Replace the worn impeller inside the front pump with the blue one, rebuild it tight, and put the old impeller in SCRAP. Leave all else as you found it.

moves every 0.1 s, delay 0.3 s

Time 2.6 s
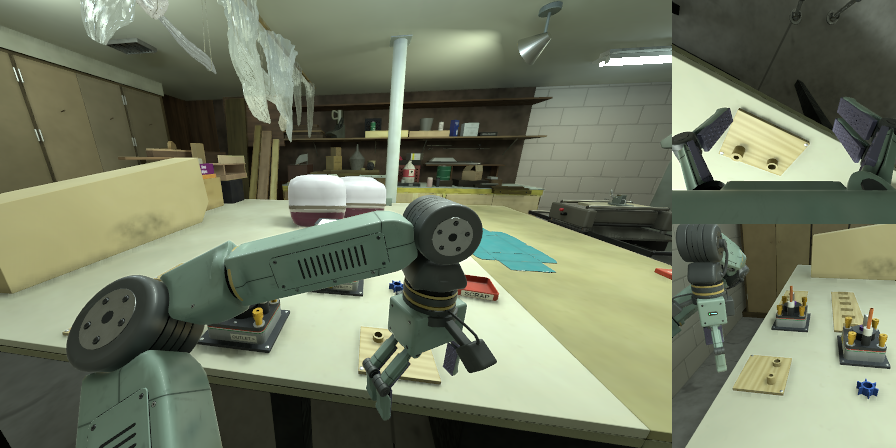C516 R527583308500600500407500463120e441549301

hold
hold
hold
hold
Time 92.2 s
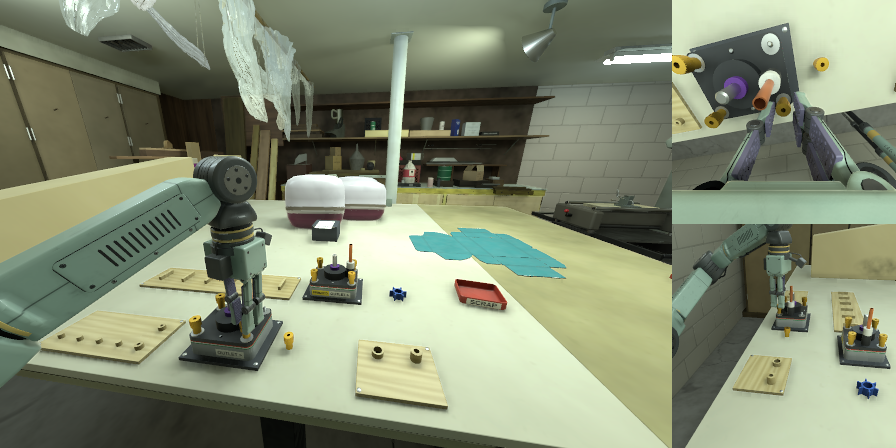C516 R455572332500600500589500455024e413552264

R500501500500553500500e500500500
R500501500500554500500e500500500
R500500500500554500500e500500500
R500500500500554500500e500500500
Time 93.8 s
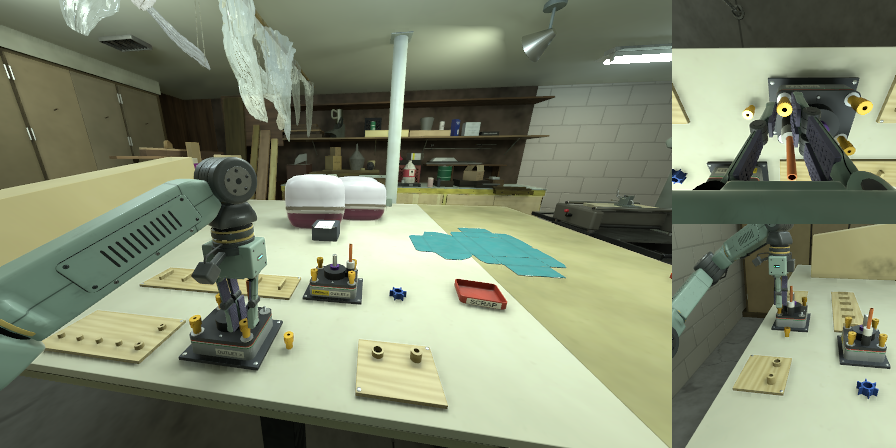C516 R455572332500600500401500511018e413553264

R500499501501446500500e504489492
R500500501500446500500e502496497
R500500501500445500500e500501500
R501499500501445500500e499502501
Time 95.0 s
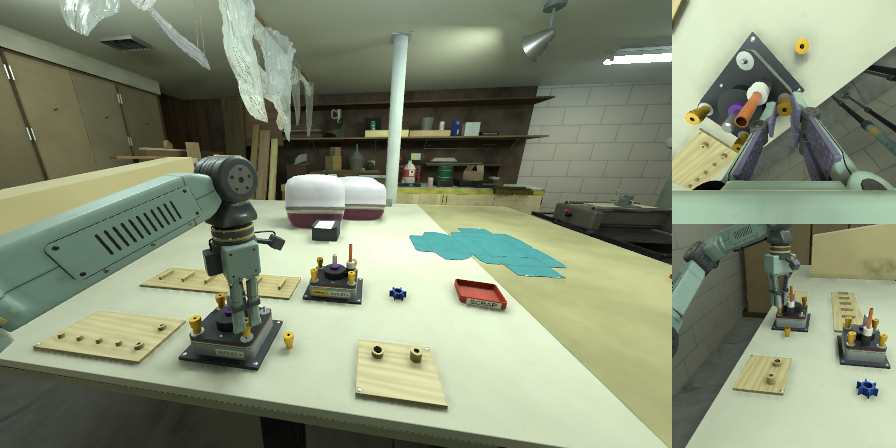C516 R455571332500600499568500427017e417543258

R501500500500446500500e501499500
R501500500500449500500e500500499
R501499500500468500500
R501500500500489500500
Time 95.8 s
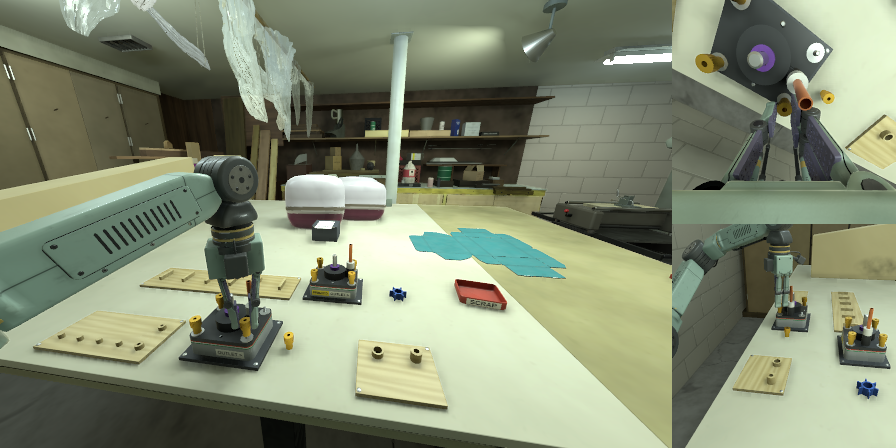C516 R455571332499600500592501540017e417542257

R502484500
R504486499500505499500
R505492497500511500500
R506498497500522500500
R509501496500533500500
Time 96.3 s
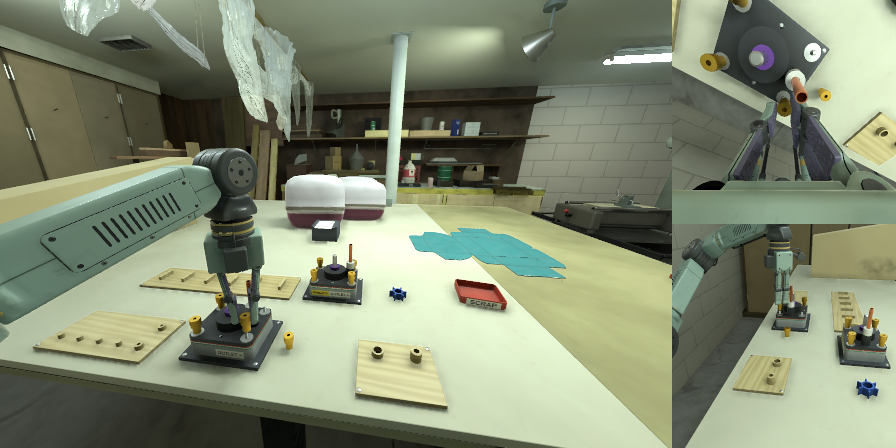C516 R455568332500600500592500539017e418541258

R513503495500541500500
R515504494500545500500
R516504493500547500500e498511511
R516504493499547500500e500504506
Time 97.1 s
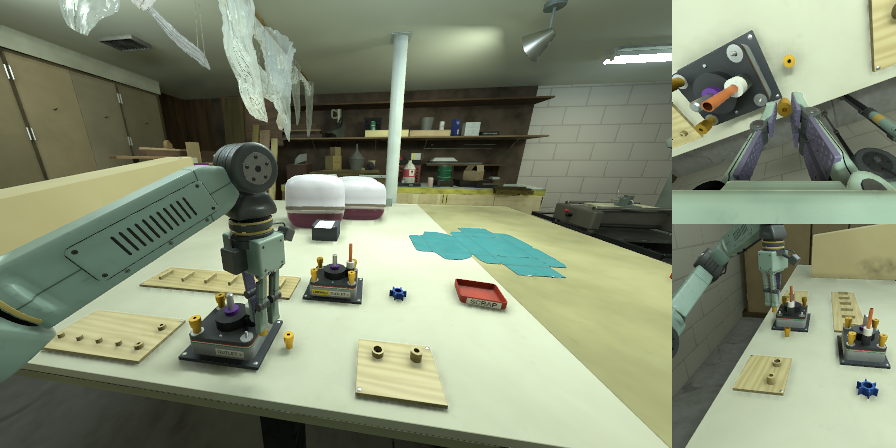C516 R465567328500600500580500441017e416549266

R504524499500507500500e496501491
R501527499500502500500e495504492
R500525500
R500520500
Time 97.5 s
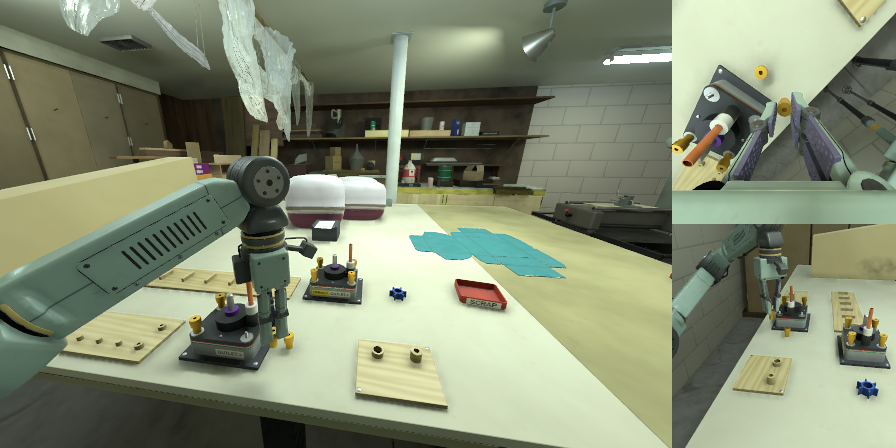C516 R470573326500600500547500412017e415551267

R500511500
hold
hold
hold
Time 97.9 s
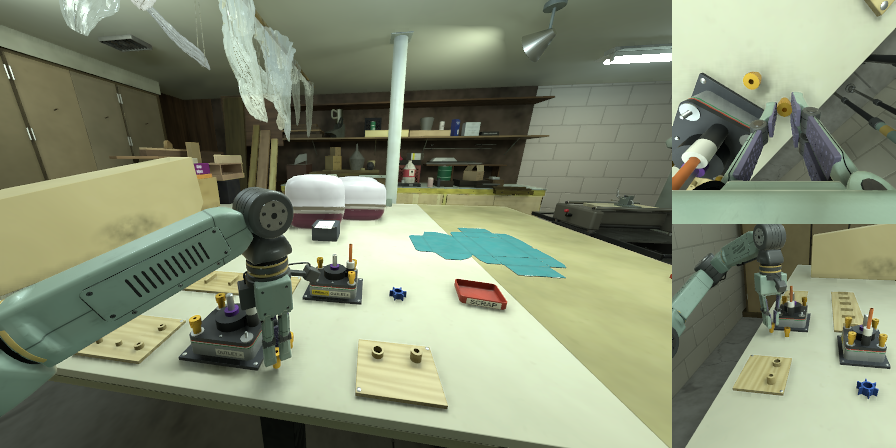C516 R470584326500600500545500411017e412554264

R500500500
R500502500
R500503500
R500503500
R500500500
hold
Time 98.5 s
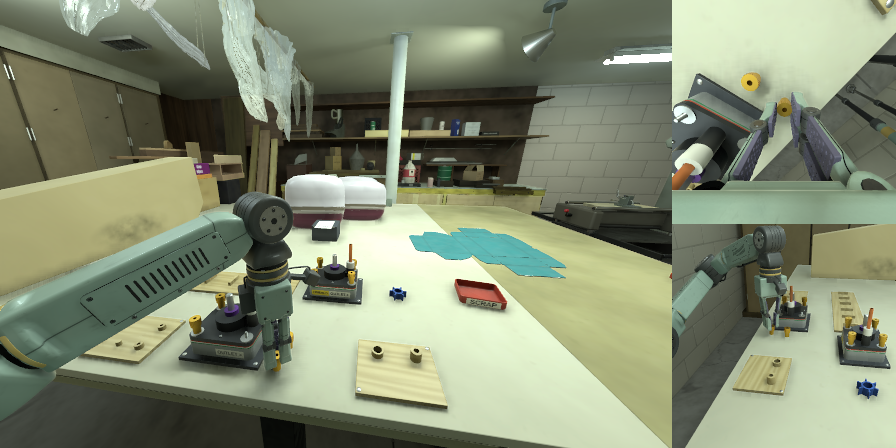C516 R470585326500600500546500411017e412555264

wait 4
R500500500500500500510
R500500500500500500509
hold
hold
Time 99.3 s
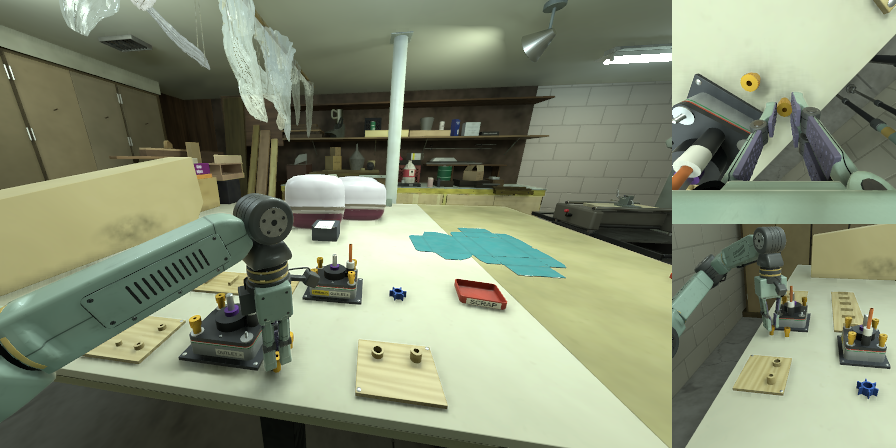C516 R470585326500600500546500411017e412555264

hold
hold
R500491500
R499482500500501500500
R495480501500504500500
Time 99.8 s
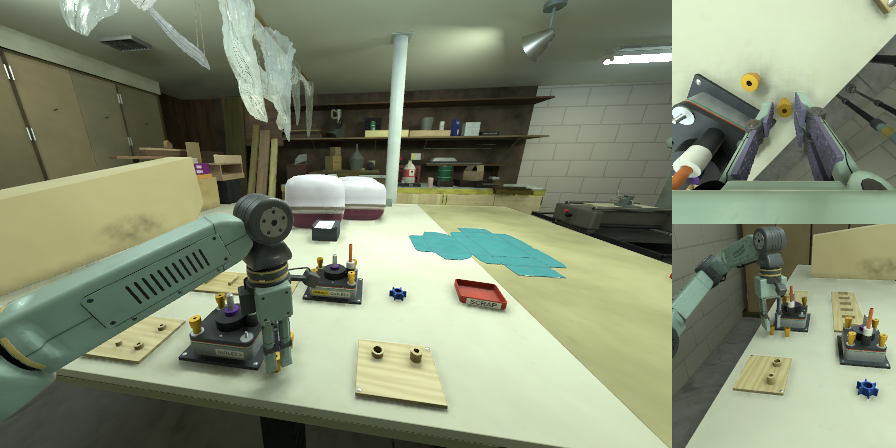C516 R470585326500600500546500411027e412555264

R491484502500511500497
R483489504500525500500e499501499
R476492506500538500500e499498493
R471493507500545500500e499495489
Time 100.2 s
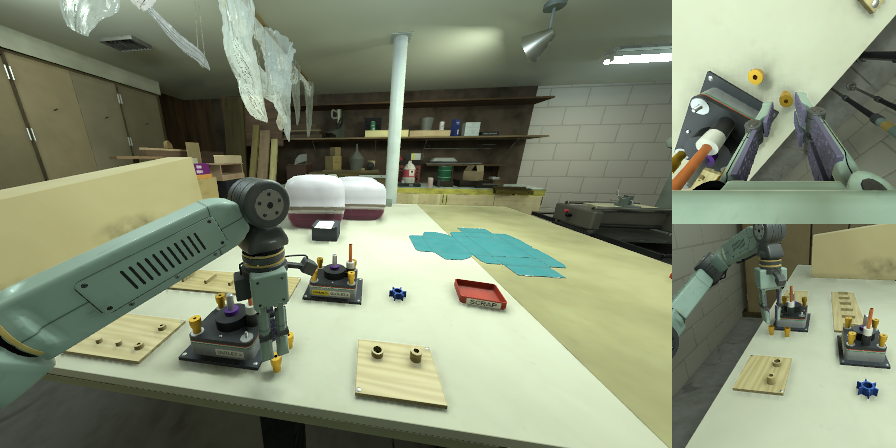C516 R468578326500600500541500409027e413553265

R469492508500547501500e498500493
R468491508500548501500e498502496
R468492508500549500500e499498493
R469492508500548500500e501492491
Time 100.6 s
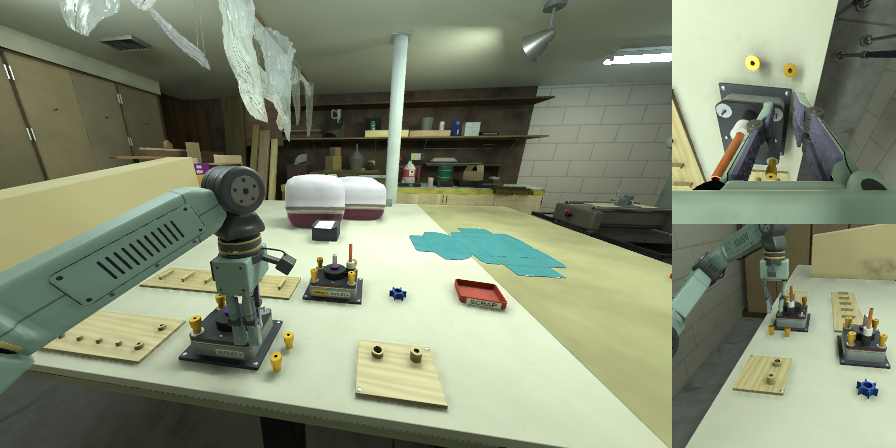C516 R458574329500600500485500401024e412553262

R468491508501548500500e503490491
R468492508501549501500e504490493
R469492508501547501500e504491496
R477494506500539500500e503493498
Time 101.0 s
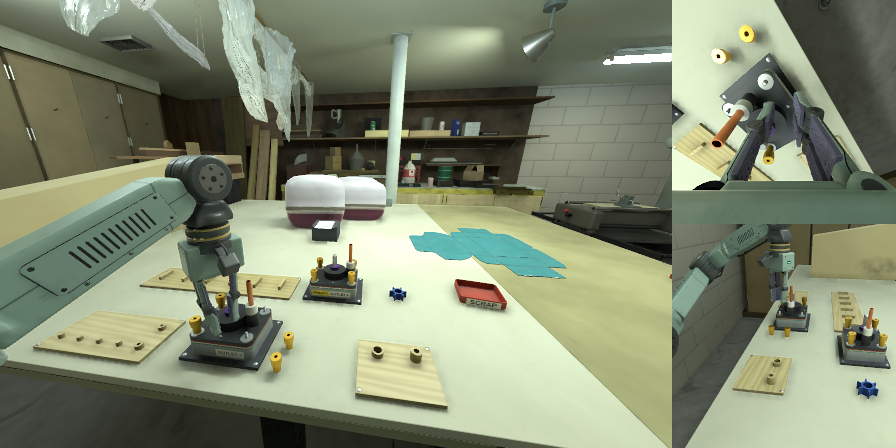C516 R444571333501600499423500436024e412552260

R487499503500527501500e501497499
R492504502500515501500e499501499
R494509502
R496512501
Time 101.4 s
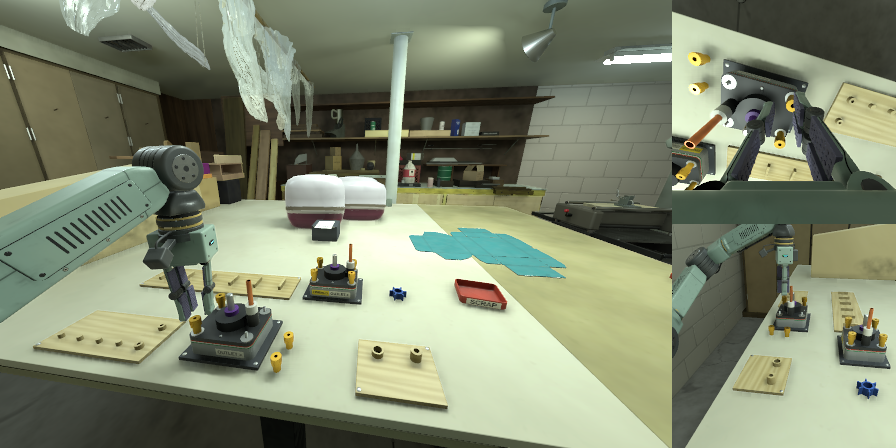C516 R432568335501600500400501493024e414549258

R499512500
R501507500
hold
R500500500
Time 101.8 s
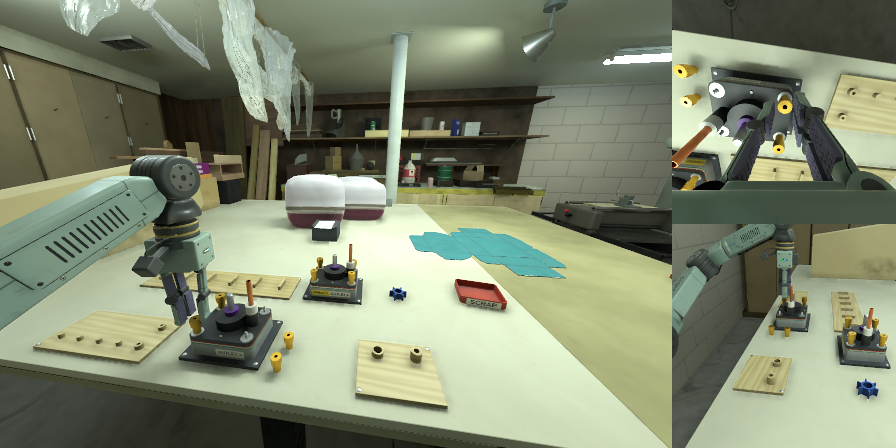C516 R430572336500600499400500502024e412550257

hold
R500500500500500500486
hold
R500500500501496500500
R500500500501477500500
R501500500500457500500
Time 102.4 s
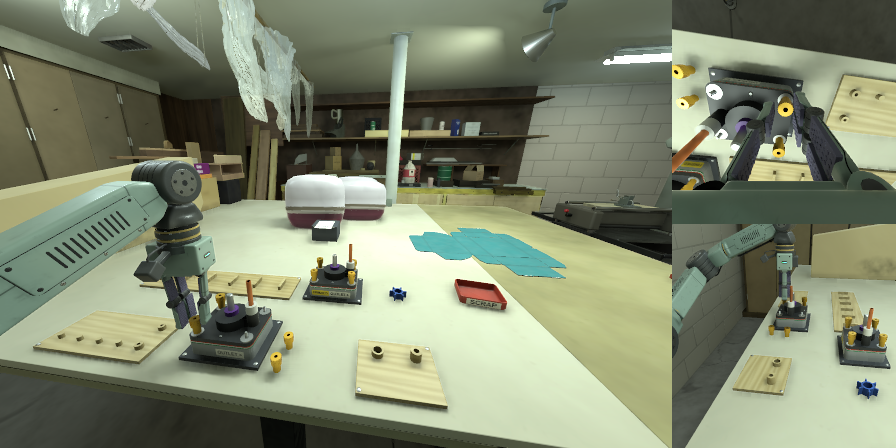C516 R430573336500600500400500502024e412551257

R501500500500448500500e510480491
R501500500500446500500
R502500500500446499500e505491497
R502500501500447499500e498503503
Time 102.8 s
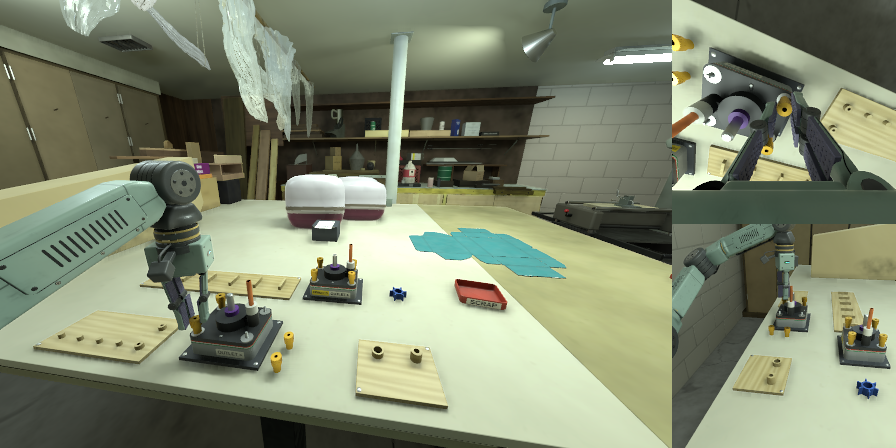C516 R430573336500600500405500469018e413548255

R502500501500446499500e499502502
R502500501500446499500e500501501
R502500501500446499500e499502501
R502500501500445499500e500500500
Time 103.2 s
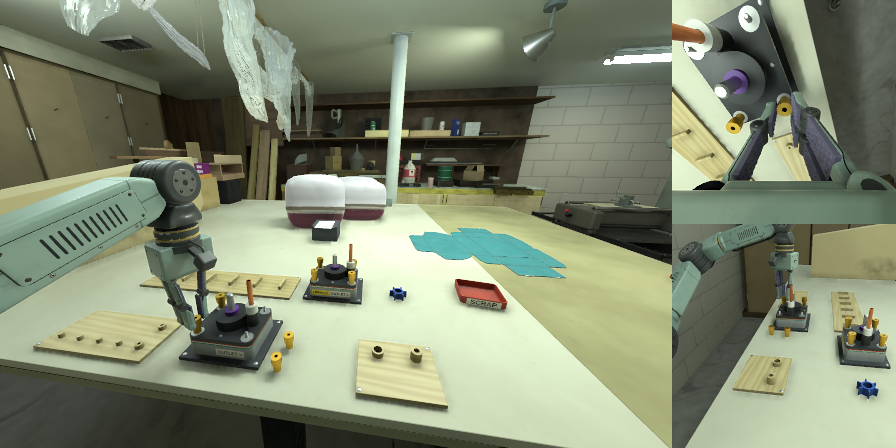C516 R430573336499600500458500409017e415544253

R502500501500446500500e499501501
R502500501501445500500e500500500
R502500501501446499500e500501500
R502500501501447499500e499502501
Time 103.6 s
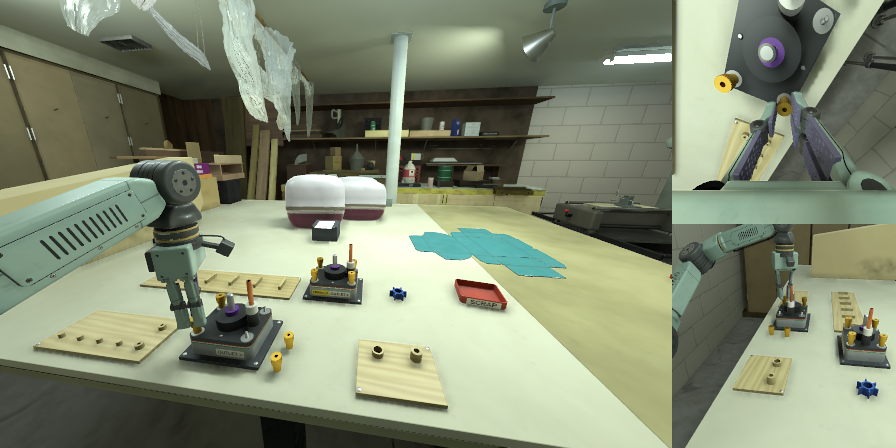C516 R430573336500600500537500407017e415544253

R502500502501446500500e500499500
R502500502501447500500e500500501
R502500502501446500500e500500500
R502500502501446500500e500500500
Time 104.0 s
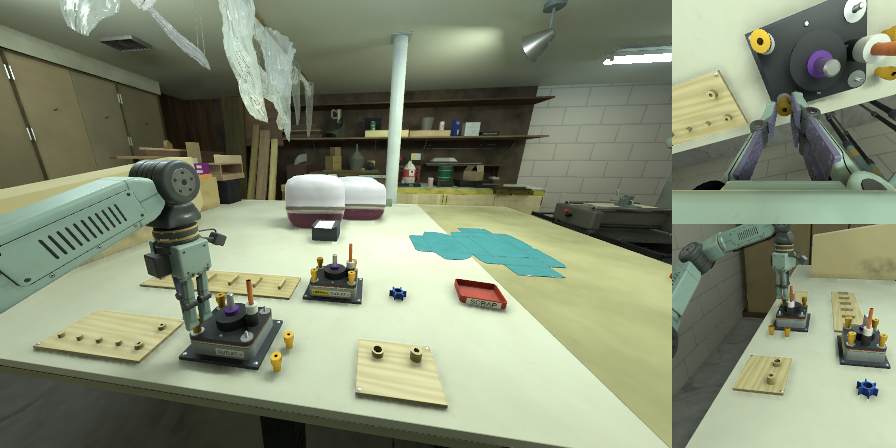C516 R430573336500600500594500465017e415544253

R501500502501445500500e500500501
R501500502501447500500e501498500
R501500502501445500500e500500501
R501500502501445500500e500500500
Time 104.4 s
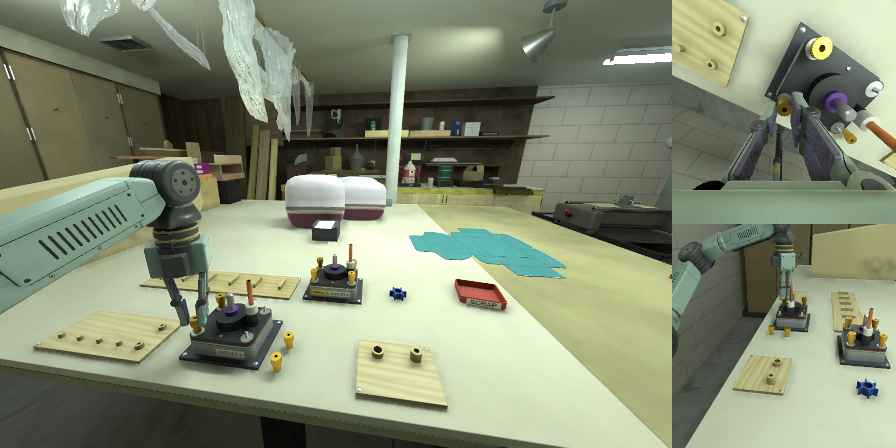C516 R430573336500600500590501544017e415544253

R501500502501447500500e500500500
R501500501501446500500e500500501
R501500501501445500500e501499500
R501500501501446500504e500500501
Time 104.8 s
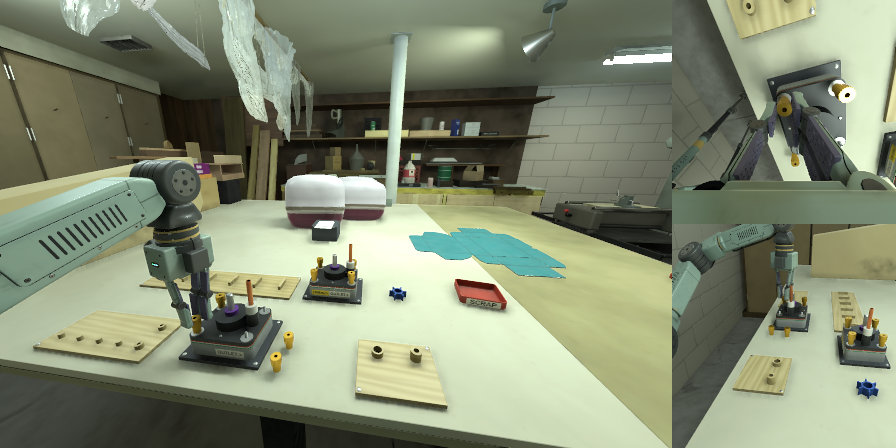C516 R430573336500600500530500595017e415544253

R501500501501446500500e502496498
R501500501501450500500
R501500501500469500500
R501500500500489500500
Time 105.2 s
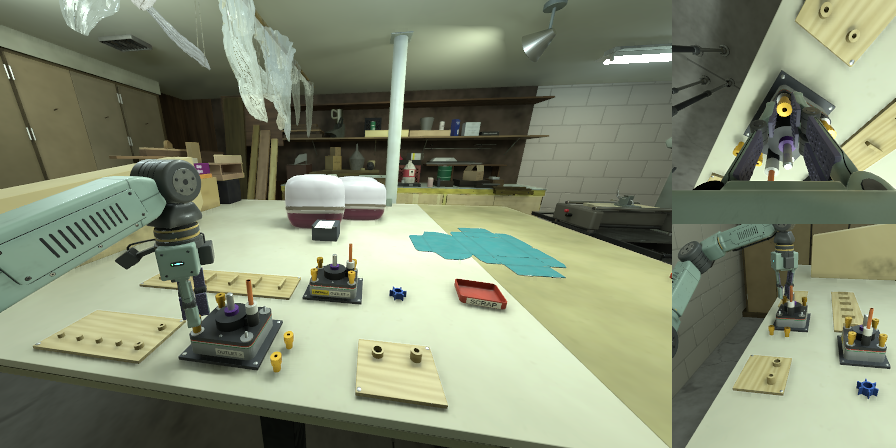C516 R430573336500600500450500587017e415543253

hold
hold
hold
hold
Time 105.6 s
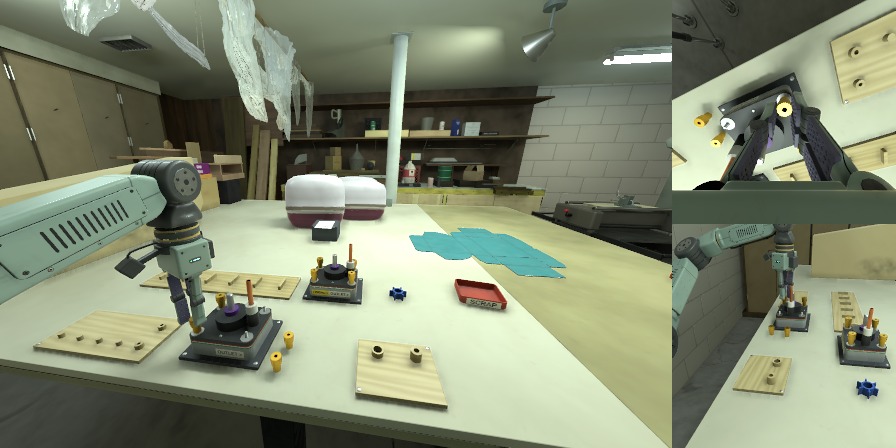C516 R430573336500600500415500553018e418540251

R501500500500502500510
R501500501500507500505
R501500501500525500500
R499500500500544500500
R499500500500552500500
R500500500500554500500e489522511
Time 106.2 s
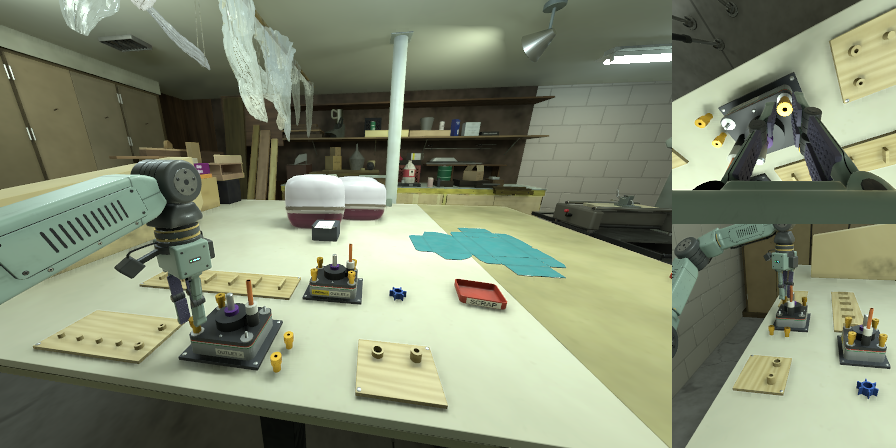C516 R430573336500600500418500557022e417540251

R500500500500555500500
R500501500500554500500
R500500500500554500500e496510507
R500500500500554500500e499503503
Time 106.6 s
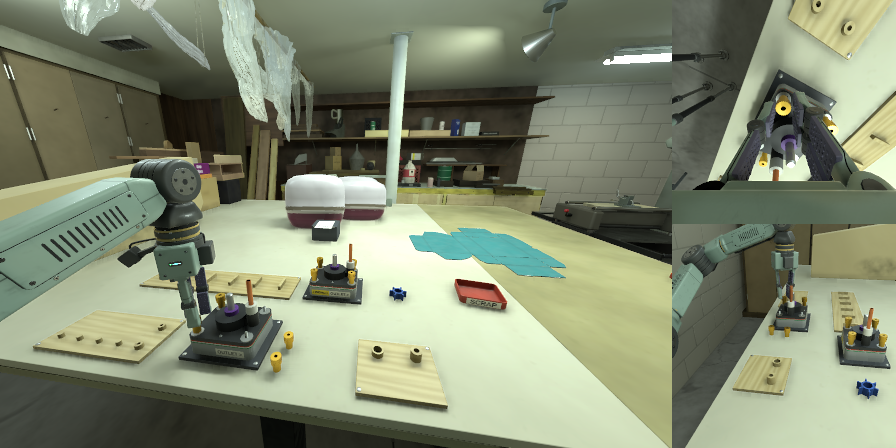C516 R430572336500600500476500597023e413548255

R500500500500555500500e500500501
R500500500500553501500e500500500
R500500500500554501500e500499500
R500500500500553500500e500500500
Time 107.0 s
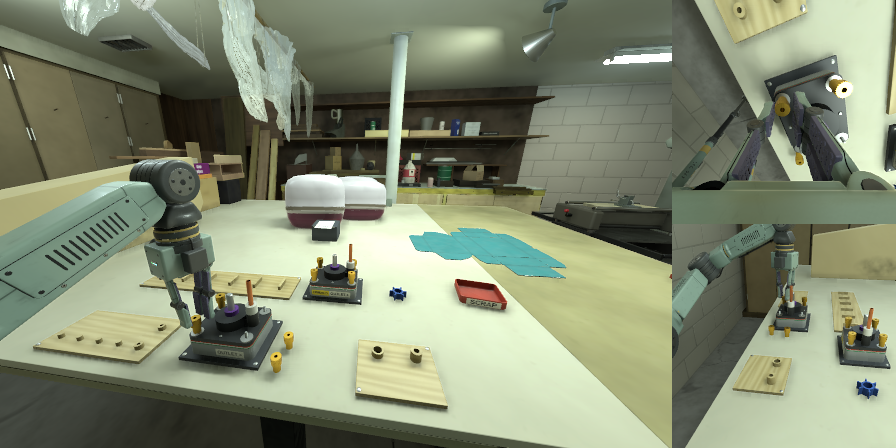C516 R430573336500600500556500583023e411553258

R500500500500555500500e500500500
R500500500500554500500e500500500
R500500500500554500500e500500500
R500500500500554500500e500500500
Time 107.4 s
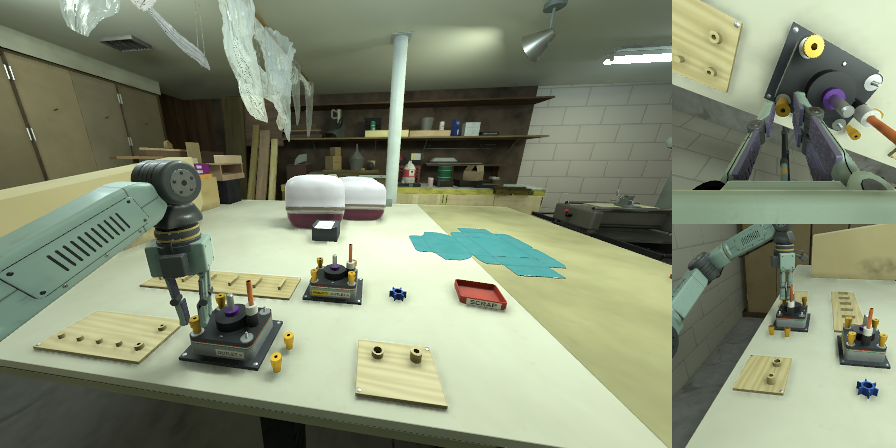C516 R430573336500600500599500517023e411553258

R500500500500555500500e500500500
R500500500500554500500e500500500
R500500500500553500500e501499500
R500500500500554500500e501498500
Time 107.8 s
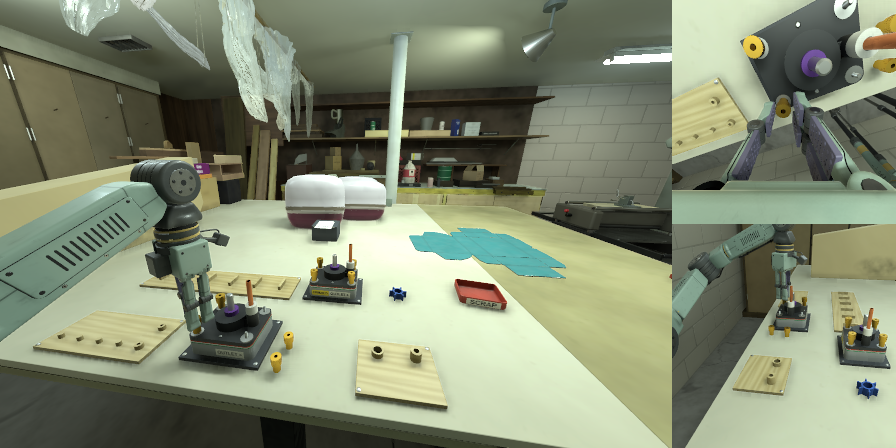C516 R430573336500600500579500439023e411553258

R500500500500555500500e500500500
R500500500500554500500e500500501
R500500500500555500500e500500501
R500500500500554500500e500500501
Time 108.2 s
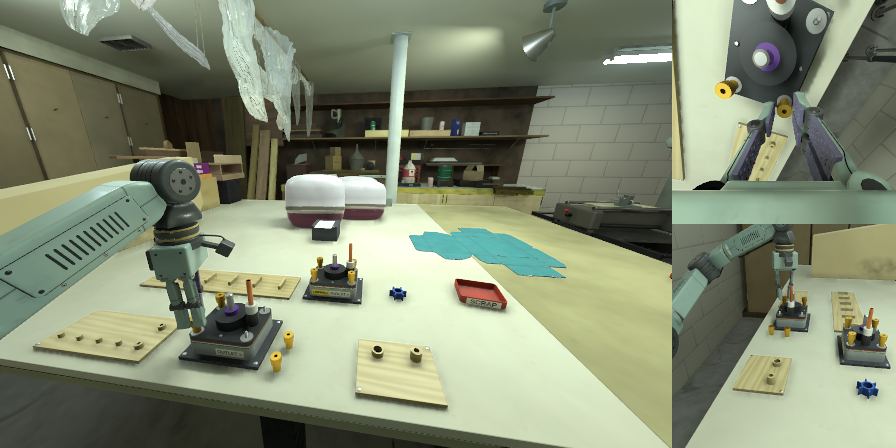C516 R430572336500600500509500400023e411553258

R500500500500555500500e500500500
R500500500500554500500e500499500
R500500500500555500500e500499500
R500500500500550500491e500500500
